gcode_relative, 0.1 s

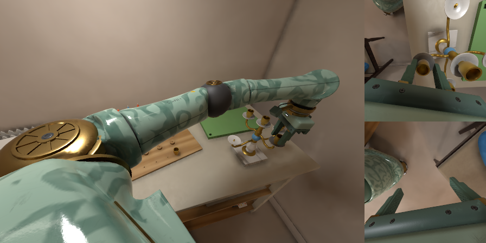R 304 -399 771, 0 0 -100, 58 -82 0, 110. L 617 92 1014, -1 0 -100, 66 75 -1, 38. Base. Head 50 41. Camera 118 64 1390, 48 58 -66, 77 -64 0

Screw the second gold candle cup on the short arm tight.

T2 G91 G1 X-0.1 Y0.5 Z0.7 A0.5 B-0.1 C12.0 S38.3
